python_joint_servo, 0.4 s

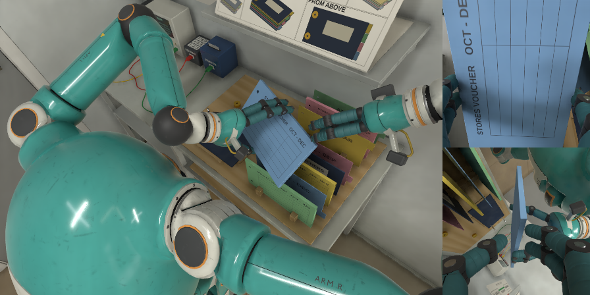R joints -24 96 67 102 -24 97 65, 319 -338 333, -14 79 -60, -71 34 62, 20, tips 0 -19 145, 12 18 147, -12 18 146. L joints 135 14 -72 121 -127 93 -80, 326 -217 272, 65 -47 -59, -45 39 -80, 125, tips 0 71 146, 12 -72 146, -12 -71 147. Torso joints 398. Base. Camera -37 -397 786, 44 40 -81, 49 -86 -16
right.servo_j([-0.420, 1.674, 1.161, 1.777, -0.423, 1.687, 1.141])
right.gripper.move(0.020)
right.move_thumb(0.000, -0.019, 0.145)
right.move_index(0.012, 0.018, 0.147)
right.move_middle(-0.012, 0.018, 0.146)
left.servo_j([2.364, 0.237, -1.255, 2.113, -2.212, 1.629, -1.396])
left.gripper.move(0.125)
left.move_thumb(0.000, 0.071, 0.146)
left.move_index(0.012, -0.072, 0.146)
left.move_middle(-0.012, -0.071, 0.147)
torso.move(0.398)
base.move(0.000, 0.000, 0.000)

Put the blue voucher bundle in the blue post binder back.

right.servo_j([-0.442, 1.600, 1.220, 1.862, -0.593, 1.694, 0.989])
right.gripper.move(0.021)
right.move_thumb(0.000, -0.019, 0.146)
left.servo_j([2.246, 0.428, -1.195, 2.156, -1.968, 1.614, -1.481])
left.gripper.move(0.110)
left.move_thumb(0.000, 0.053, 0.150)
left.move_index(0.012, -0.059, 0.150)
left.move_middle(-0.012, -0.059, 0.151)
